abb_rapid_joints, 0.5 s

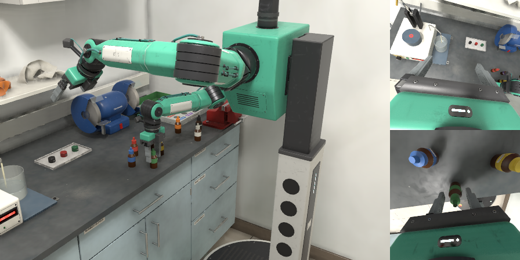R joints 47 -7 -78 80 45 -96 80, 443 184 51, -1 1 -100, 0 -100 -1, 53. L joints 50 115 -49 123 93 -40 19, 473 556 427, 71 -1 -71, -1 -100 1, 110. Torso joints 734. Base. Camera -518 1399 832, 49 -78 -39, -85 -53 1
T_ROB_R: MoveAbsJ [47.4,-7.1,-78.0,80.4,45.3,-96.3,80.1], vmax, fine, tool0;
T_ROB_R: g_MoveTo 53.2;
T_ROB_L: MoveAbsJ [49.6,115.4,-48.7,122.9,92.6,-40.5,19.3], vmax, fine, tool0;
T_ROB_L: g_MoveTo 110.0;
Set_torso [734.4];
Set_base [0.0,0.0,0.0];

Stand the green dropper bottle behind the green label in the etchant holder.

T_ROB_R: MoveAbsJ [47.9,-7.1,-77.5,81.7,45.4,-97.6,80.6], vmax, fine, tool0;
T_ROB_R: g_MoveTo 20.3;
Set_base [0.1,0.0,0.0];
